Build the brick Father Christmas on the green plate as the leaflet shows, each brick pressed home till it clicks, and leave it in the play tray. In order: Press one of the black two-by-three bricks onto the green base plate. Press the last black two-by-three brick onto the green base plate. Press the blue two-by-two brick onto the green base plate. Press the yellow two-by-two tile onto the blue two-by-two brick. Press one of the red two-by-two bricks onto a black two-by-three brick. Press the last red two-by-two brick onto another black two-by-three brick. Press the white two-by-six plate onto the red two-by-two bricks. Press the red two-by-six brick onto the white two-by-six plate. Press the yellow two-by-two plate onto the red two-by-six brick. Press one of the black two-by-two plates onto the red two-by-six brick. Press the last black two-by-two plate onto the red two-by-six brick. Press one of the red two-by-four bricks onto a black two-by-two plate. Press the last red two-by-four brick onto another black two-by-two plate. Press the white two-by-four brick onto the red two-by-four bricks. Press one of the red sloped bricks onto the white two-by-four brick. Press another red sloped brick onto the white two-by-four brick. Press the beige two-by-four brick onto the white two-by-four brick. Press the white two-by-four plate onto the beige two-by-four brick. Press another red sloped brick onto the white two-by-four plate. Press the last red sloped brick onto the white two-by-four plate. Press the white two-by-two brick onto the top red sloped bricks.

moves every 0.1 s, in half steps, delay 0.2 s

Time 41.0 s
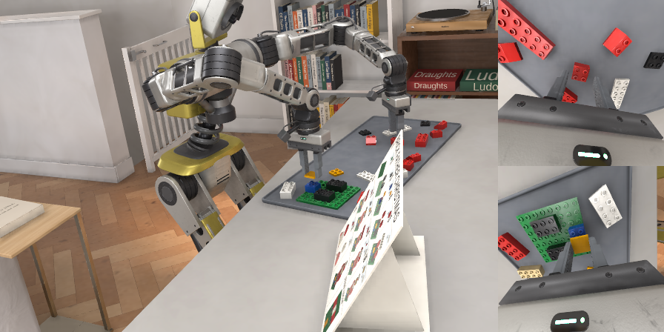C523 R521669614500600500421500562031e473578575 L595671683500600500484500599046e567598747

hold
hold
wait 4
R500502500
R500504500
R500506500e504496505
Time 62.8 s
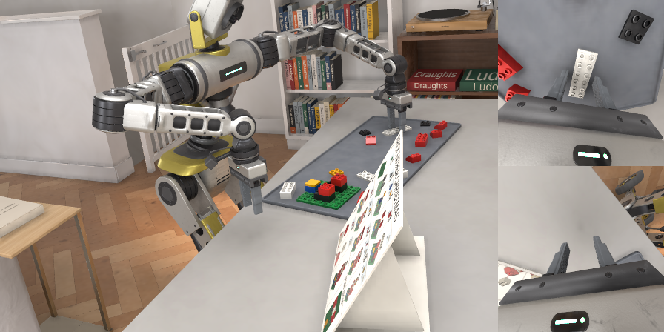C523 R480664568500600500454500589046e411590558 L602680712500600500462500592046e557601763

hold
L500500500499500502460
L500500500499500502460
L500500500500500500468
hold
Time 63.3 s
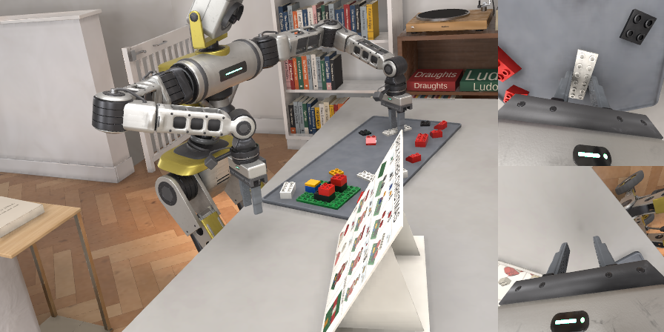C523 R480664567500600500454500589046e411590558 L602680712500600500462500592031e557602763

hold
hold
L494490491
L486476477500498500500e505492496
Re500496500 L468450448500492500500e508484491
L452432422500488500500
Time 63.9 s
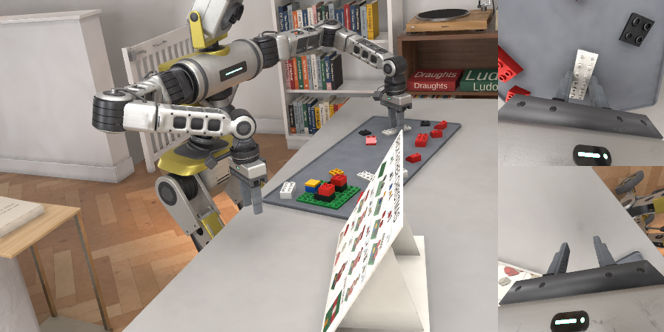C523 R480664568500600500454500589046e411590558 L600676708500600500461500592031e557601763

L438430402502488501500
L433444394501486503500
L433468391499484502500e539478432
L433488391500484500500
L430498392500484500500
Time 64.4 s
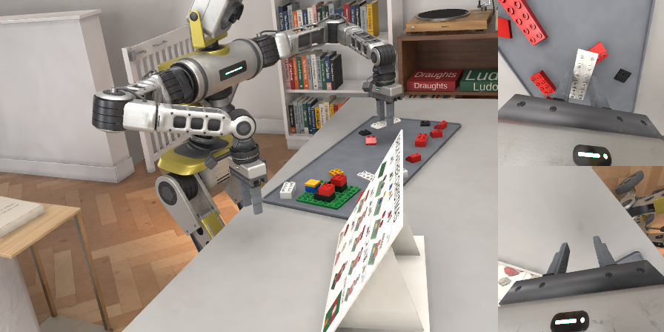C523 R480664567500600500454500589046e411590558 L585663685500600500450500587031e564596752

L430500392499486502500
L433500391497486501500e528486400
L433500391499484502500e521486389
L430500392500484500500e513490386
L431500390500484500500e503494383
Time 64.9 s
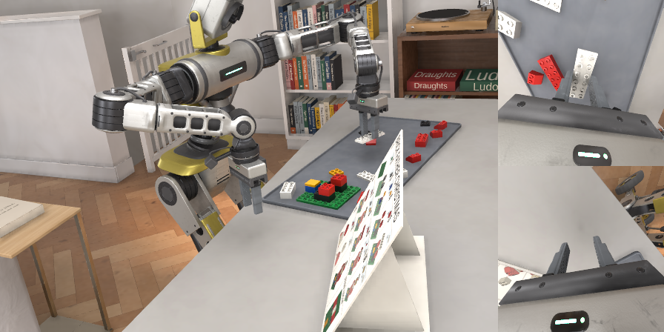C523 R480664568500600500454500589046e411590558 L565663653500600501438499578031e572592726

L433500391498484499500e493496381
L433500391497484501500e483500382
L432500393499486502500
L432500393500486500500
L433500394498486499500
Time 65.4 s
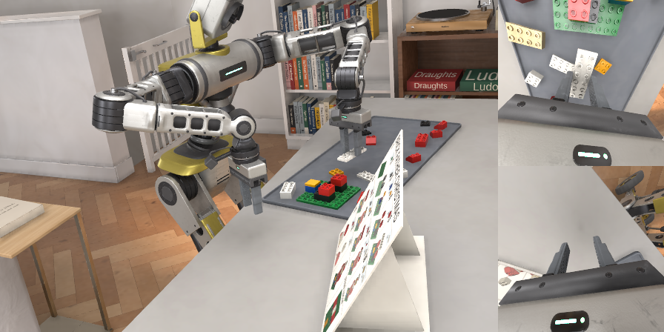C523 R480664568500600500454500589046e411589558 L548663627499600500428499570031e569592694

L438500402498486499500e448506401
L455506428498490499500e456506426
L471514455498494499500e470508456
L489518479
L497518493
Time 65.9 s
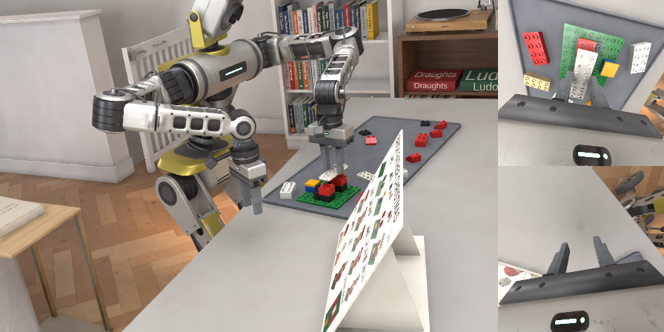C523 R480664567500600500454500589046e411590559 L534664605500600500421500562031e558594672

L500512500499500502500
hold
L502500501
hold
hold
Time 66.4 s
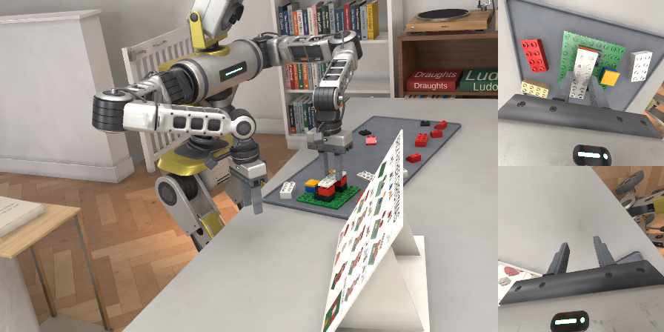C523 R480664567500600500454500589046e411590559 L534667604499600500421500562031e558596671

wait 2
L500496500
L499492502
L493490515
L487492529
L480496544
L477498554
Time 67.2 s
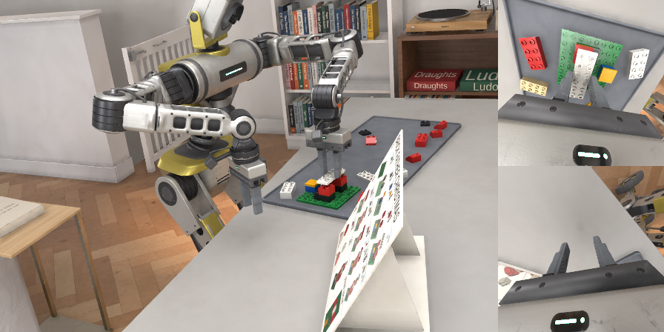C523 R480664567500600500454500589046e411590558 L532665607500600499421500562031e559594673

L475500557
L475500557
L475500557e514488527
L474500559e511482525
L474500559e511488525
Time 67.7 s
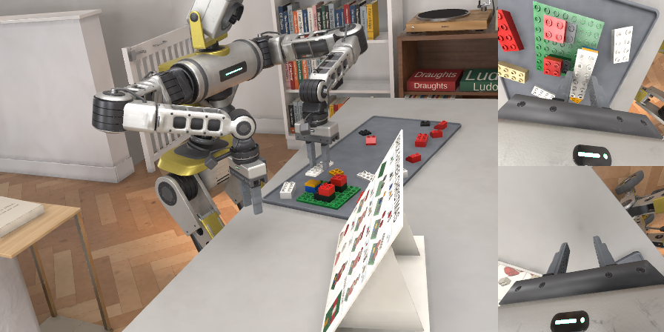C523 R480664567500600500454500589046e411590558 L525665624500600499421500562031e564592681

L475502557
L478506552
L480516544
L489534526
L497552510
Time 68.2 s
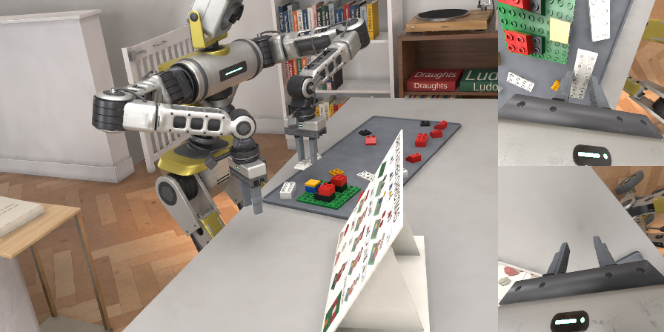C523 R480664568500600500454500589046e411590558 L519667637500600499421500561031e567591688

L499556502
L498548499
L501532498
L501518498500500500515
hold
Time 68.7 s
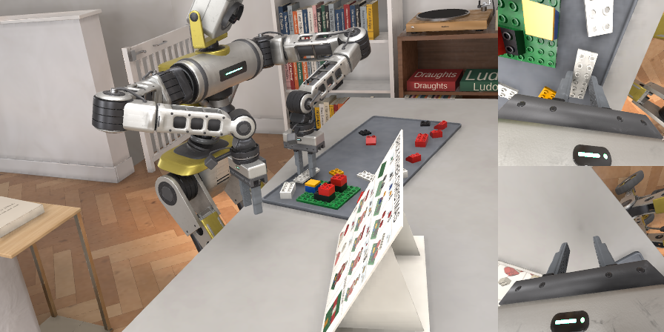C523 R480664567500600500454500589046e411590558 L519679638499600500421500562031e567598686

hold
hold
hold
hold
hold
hold
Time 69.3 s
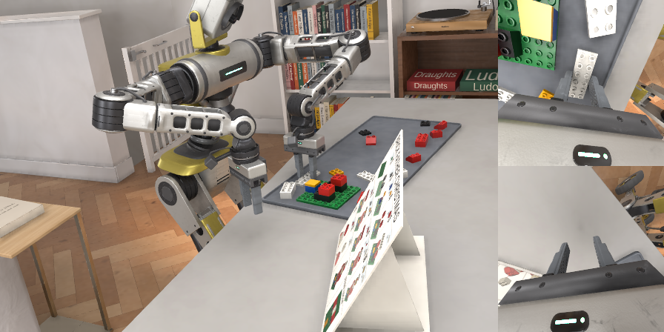C523 R480664567500600500454500589046e411590558 L519679638499600500421500562046e567599686

hold
L500496500
L500490500
L500478500
L500464500e501472505
L500452500
L500450500
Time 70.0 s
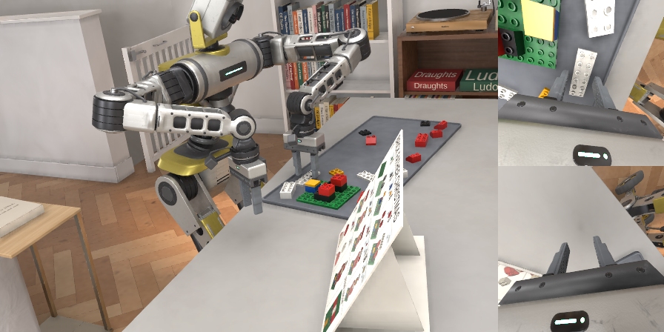C523 R480664567500600500454500589046e411590558 L519676638499600500421500562046e567596687

L500478500
L500508500
L500520500
L498514499
hold
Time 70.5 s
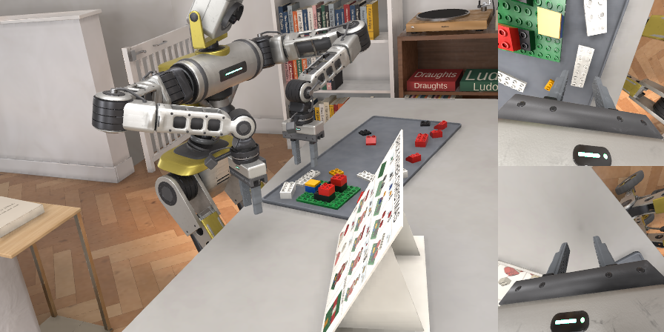C523 R480664567500600500454500589046e411590559 L519671638499600500421500562046e567593687

hold
hold
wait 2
L502512501
L502526501501500498500
L500534500
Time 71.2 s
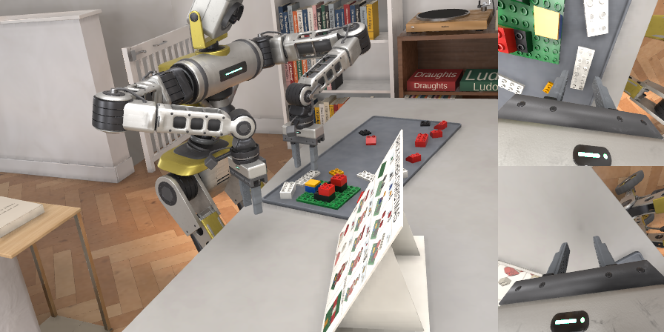C523 R480664567500600500454500589046e411590559 L519672637499600500421500562046e567594687

L500534500
L500526500
L500518500
hold
L500502500
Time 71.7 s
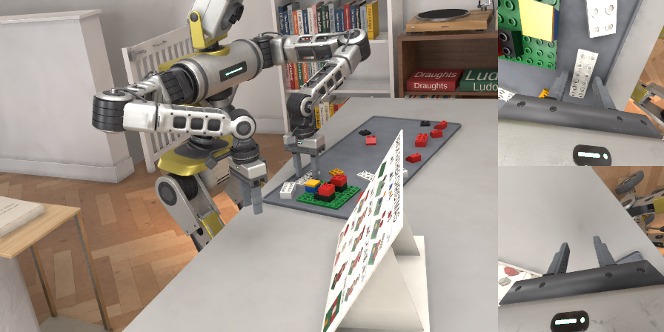C523 R480664567500600500454500589046e411590559 L519680638500600500421500562046e566599685

L500500500500500500460
L500500500500500500460
L500500500500500500469
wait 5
L500490500
L501476494
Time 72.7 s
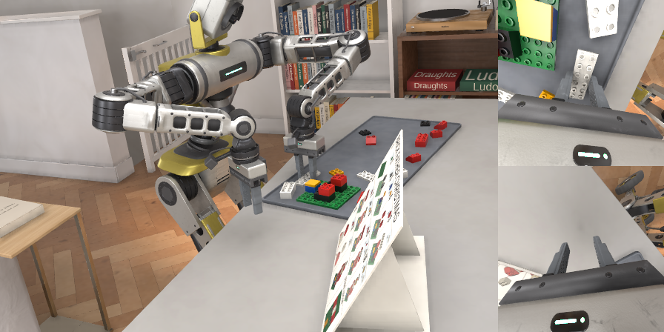C523 R480664567500600500454500589046e411590559 L519680638500600500421500562031e566599685

L511452474e496468495
L523434451e494460491
L534432420e486466477
L544444400
L546470393
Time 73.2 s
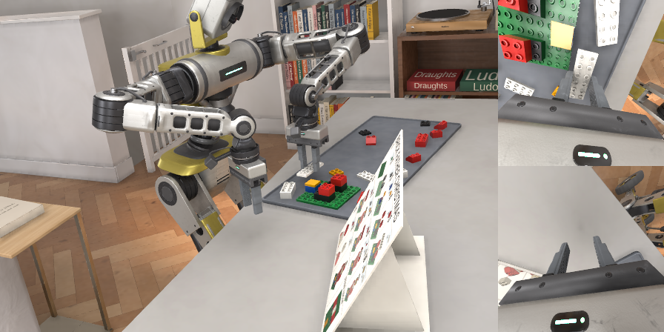C523 R480664568500600500454500589046e411590558 L524667628500600500421500562031e565592683

L545496399
L535514423
L522520452
L511516478
L504510493
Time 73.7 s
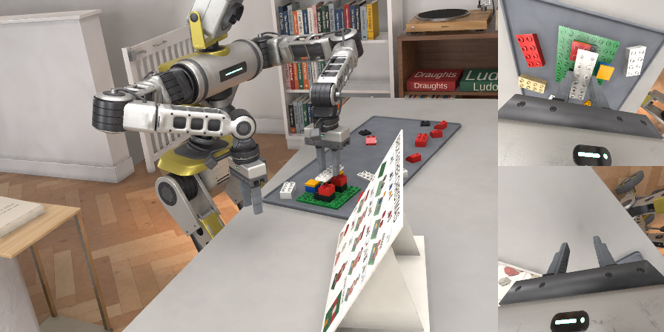C523 R480664567500600500454500589046e411590559 L533665605500600501421499562031e558595671

hold
hold
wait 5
L500502500
L500506500
L500506500
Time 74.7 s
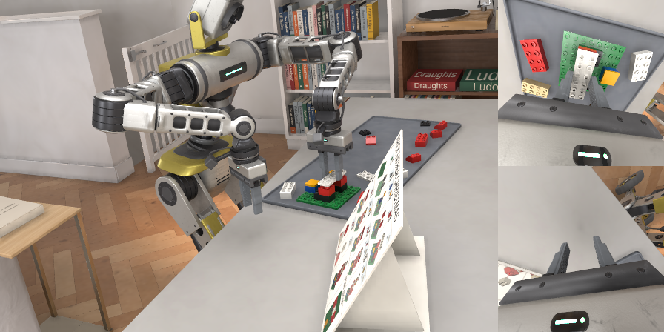C523 R480664567500600500454500589046e411590559 L534667604500600500421500562031e557596671

L500506500
L500512500
L500520500e498504496
L500524500
L500528500
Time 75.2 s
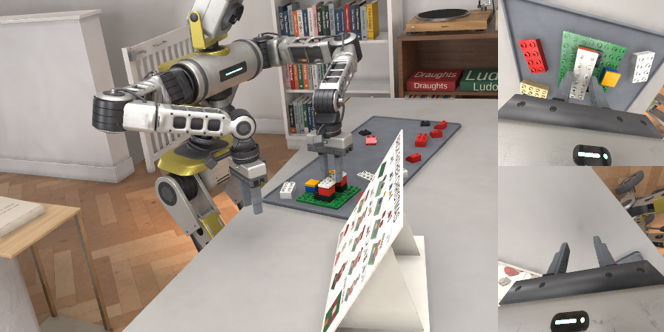C523 R480664568500600500454500589046e411590558 L534668604500600500421500562031e557597670

L500528500
L500522500
L500512500
L500502500
L500500500
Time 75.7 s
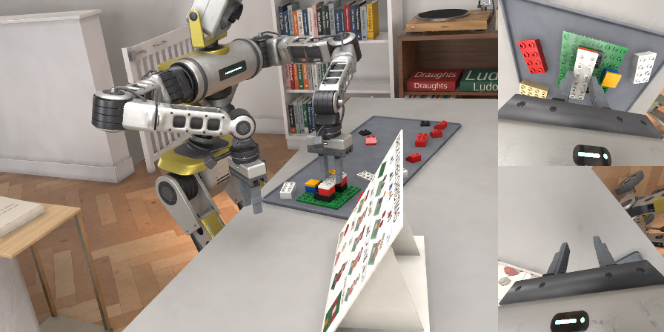C523 R480664568500600500454500589046e412589558 L534669604500600500421500562031e557597670

hold
hold
hold
L500500500500500500515
hold
hold
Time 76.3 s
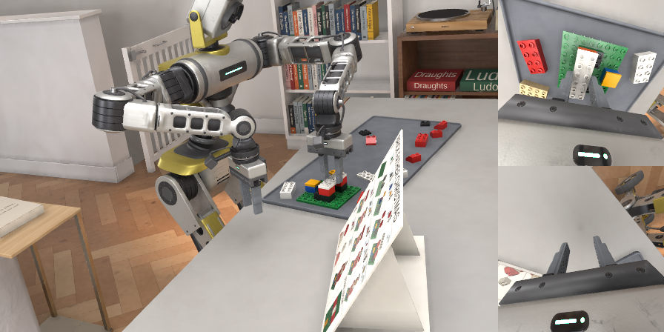C523 R480664567500600500454500589046e411589558 L534669604500600500421500562046e557597670

hold
L500498500
L500488500
L502476501
L508470507500498500500
L519472519500496500500
L544482543500494500500
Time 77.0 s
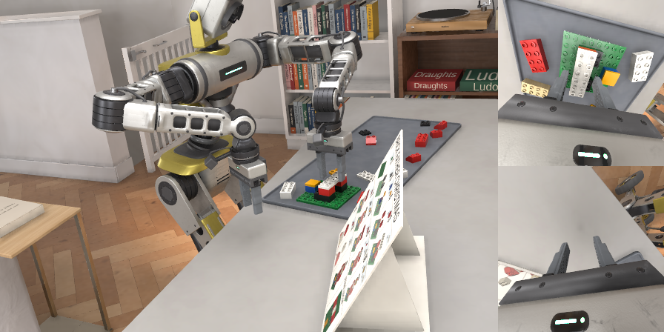C523 R480664567500600500454500589046e411589558 L534666605500600500421500561046e558595671

L569494568500490500500e543484573
L586500585500488500500
L592500591500486500500
L594500592502486501500
L594500592502486501500e526498600
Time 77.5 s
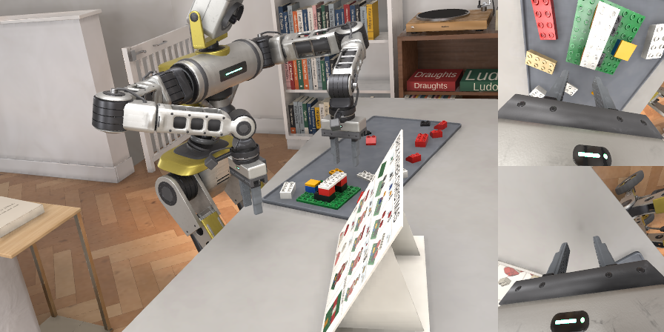C523 R480664567500600500454500589046e411590559 L550662620500600500416501555046e568592691

L594500592500486500500e518496602
L596502593500486500500e510498595
L594506592500486500500
L586512585501486498500
L566528565503490499500
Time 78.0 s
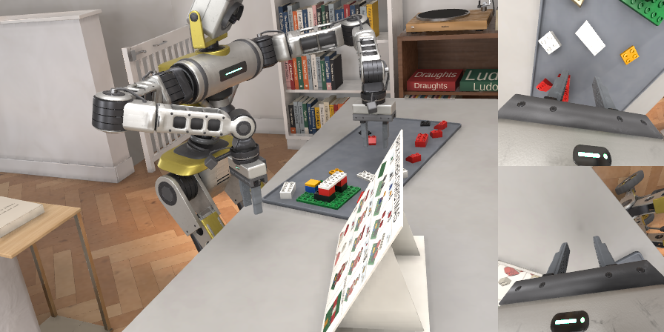C523 R480664568500600500454500589046e411590558 L575663645500600500410500543046e573592718

L542542542502494501500
L523540521
L508528507
L500512500
hold
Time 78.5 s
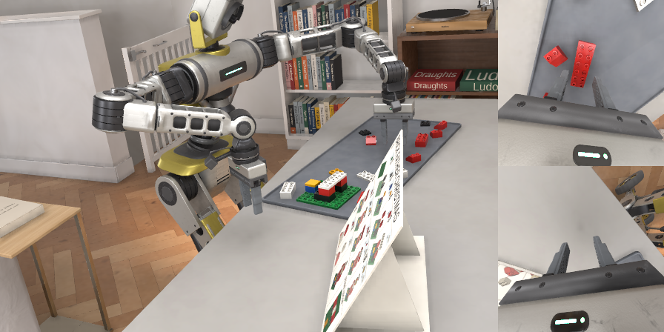C523 R480664568500600500454500589046e411590558 L588670657499600500407499537046e573597725

hold
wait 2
L500510500
L500520500499498497500
L500528500
L500528500500500500500e501502491
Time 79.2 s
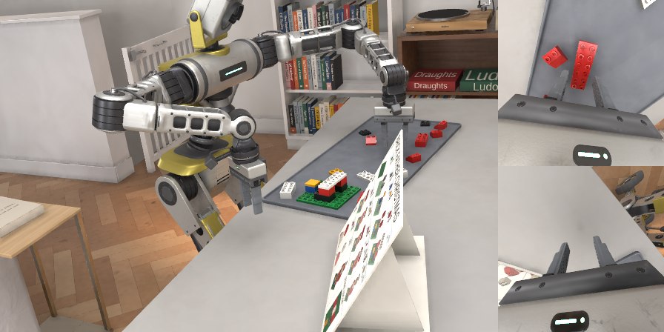C523 R480664567500600500454500589046e411590558 L588673657500600500407500537046e573598725

L500522500e502504489
L501512498
hold
L500502500
L500500500500500500460
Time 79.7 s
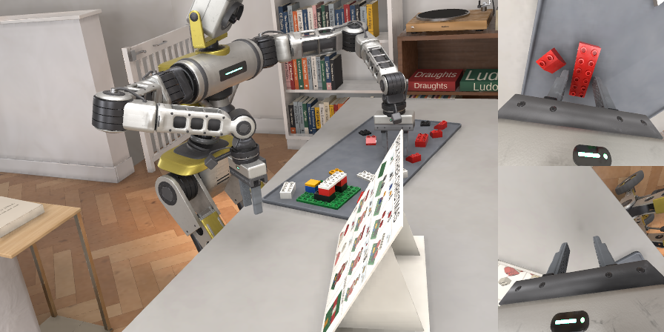C523 R480664567500600500454500589046e411590558 L588678657500600500407500537046e573599724

L500500500500500500460
L500500500500500500469
hold
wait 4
L500488500
L500472500
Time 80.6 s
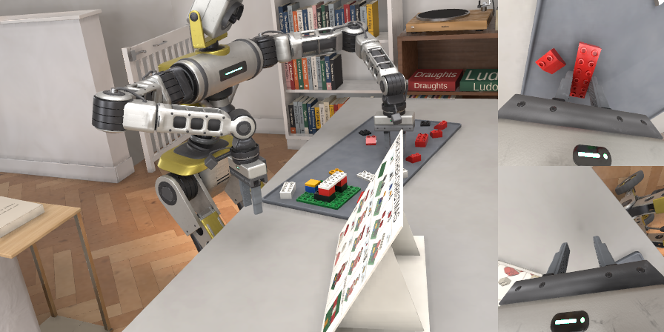C523 R480664567500600500454500589046e411590558 L588678657500600500407500537030e573599724

L498444499
L492424493
L473424474500504500500
L450442451500508500500e500468465
L425466427500512500500e501474437
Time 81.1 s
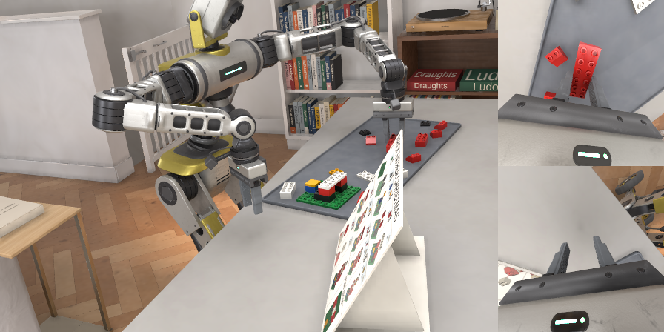C523 R480664568500600500454500589046e411590558 L586664655500600500407501538030e572594725

L410488413502514501500e499486413
L403500406502516501500e494494405
L401502405500516500500e487496398
L399500404497514501500
L400498402497514501500
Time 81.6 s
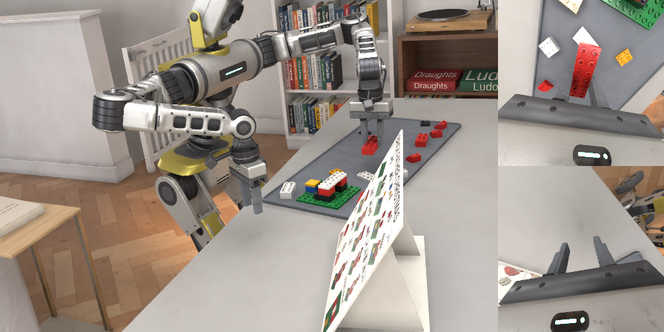C523 R480664567500600500454500589046e411590558 L560660630501600501414500550030e571590702

L404500404500516500500
L408502412500514500500e454502402
L428506430499510502500e458504423
L452510452497508501500e468506448
L477518477
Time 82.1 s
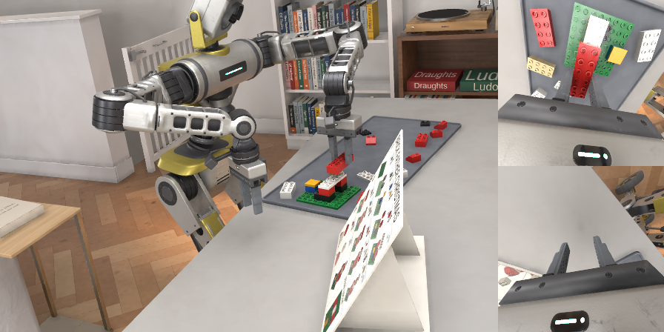C523 R480664567500600500454500589046e411590558 L538660609500600500420500560030e561591676

L492520493
L500514500500500500500
hold
hold
hold
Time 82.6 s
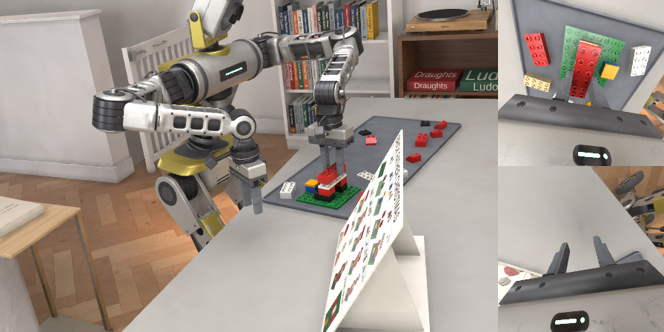C523 R480664567500600500454500589046e411590559 L535663606500600500421500561030e559593673

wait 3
L500502500
L500504500
L500506500
L500508500
L500514500
L500520500
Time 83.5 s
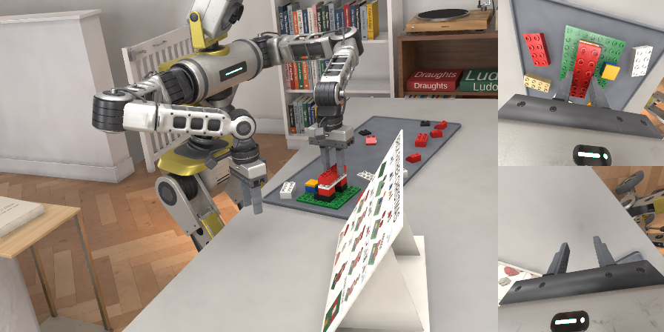C523 R480664567500600500454500589046e411590559 L535665606500600500421500561030e559594673

L500528500
L500534500
L502534501
L502528501
L502516501
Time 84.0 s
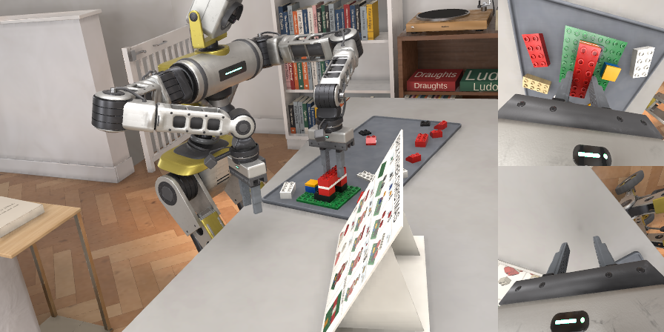C523 R480664568500600500454500589046e411590558 L535665606500600499421501561030e559595673

L502504501
L500500500
hold
hold
hold
L502502501500500500516
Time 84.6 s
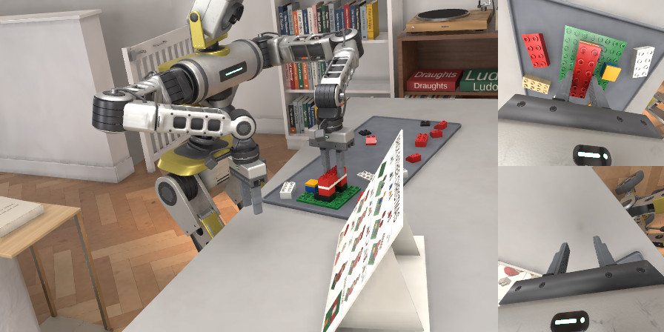C523 R480664567500600500454500589046e411590558 L535665606500600499421501561030e559595673

hold
hold
hold
L498498499
L498488499
L500476500
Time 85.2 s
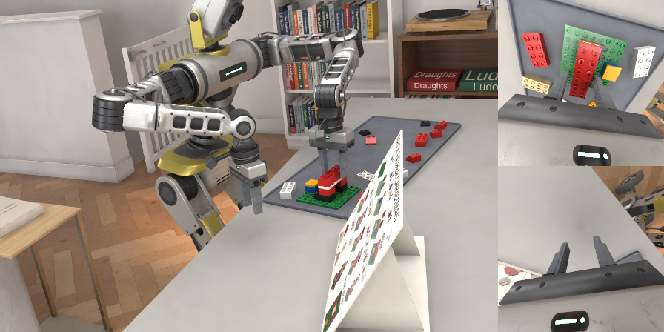C523 R480664567500600500454500589046e411590558 L535666606500600499421501561046e559595673

L501460503
L500450504500502500500
L503462523500508500500e509472520
L509484547502518501500
L514500581502528501500
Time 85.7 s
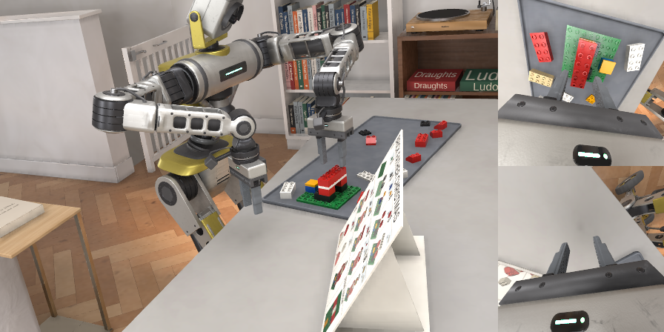C523 R480664567500600500454500589046e411590559 L535656608501600499423501563046e560590675

L518512605500538500500
L518532616500542500500
L517550611500540500500e533518592
L513560583502530501500e521520566
L507558551502518501500
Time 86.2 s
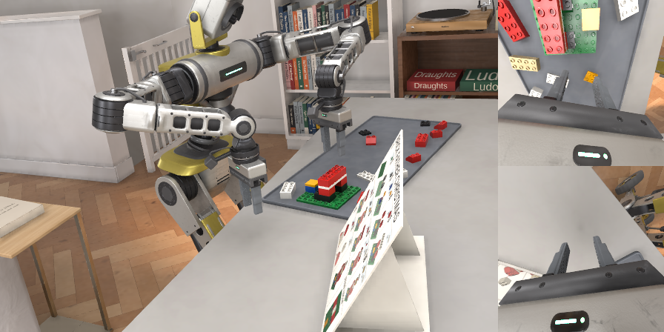C523 R480664568500600500454500589046e411590559 L540662634500600499447501585046e570591698

L503544523500508500500
L500526507
hold
L500502500
hold
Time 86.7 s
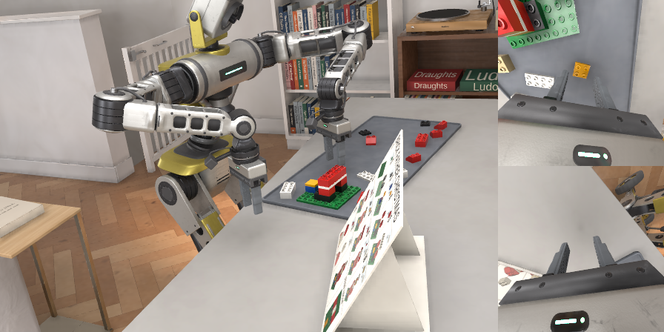C523 R480664567500600500454500589046e411589558 L541671641500600499454501589046e572595703

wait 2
L500512500503500499500
L500526500
L500536500
L500534500
L500526500
L500516500
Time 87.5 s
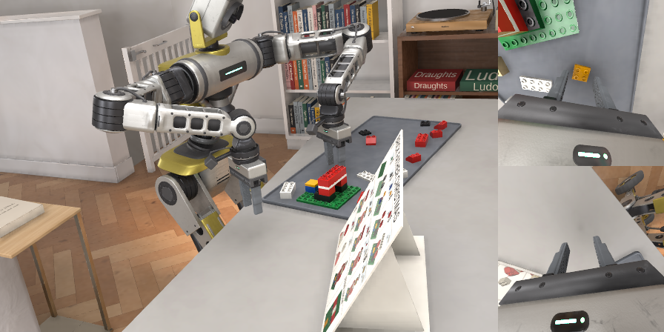C523 R480664567500600500454500589046e411589558 L541677641500600501454500589046e572599701

L500508500
hold
hold
L500500500500500500460
L500500500500500500460
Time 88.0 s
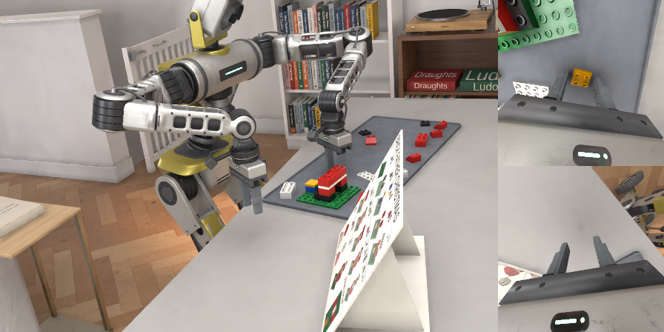C523 R480664567500600500454500589046e411589558 L541680641500600500454500589046e572600701

L500500500500500500469
hold
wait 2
L500488500
L499472497
L497444486500496500500
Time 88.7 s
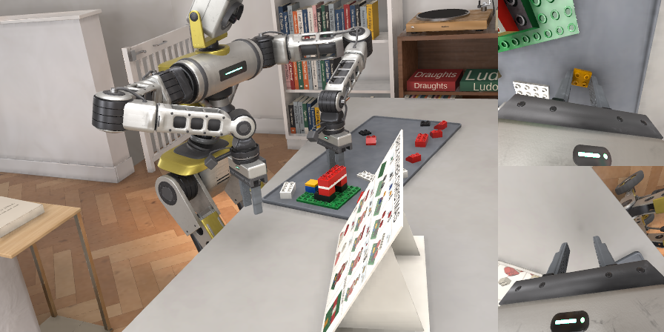C523 R480664567500600500454500589046e411589558 L541679641500600500454500589031e572600701

L494422468500488500500e492456479
L489412430500476500500
L482418395500466500500
L475446375500458500500
L475478372500456500500
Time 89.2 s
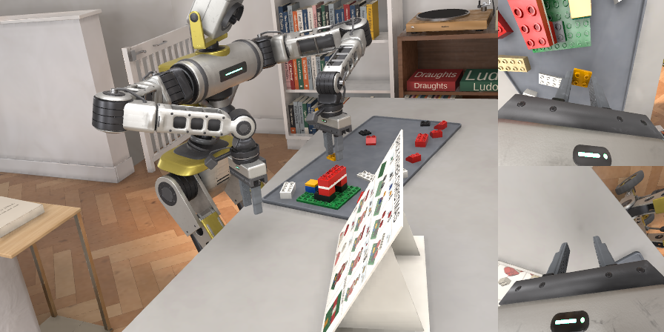C523 R480664567500600500454500589046e411590559 L538659624500600501437500578031e568590691

L480504399500464500500e451508412
L488518432498476499500e464512443
L496518465e482510472
L500514488497496501500
hold
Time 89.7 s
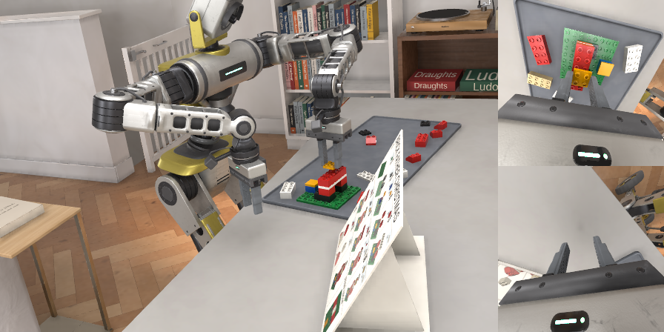C523 R480664567500600500454500589046e411590558 L534660604500600501421500561031e557592671

L502502501500500500500
hold
hold
hold
hold
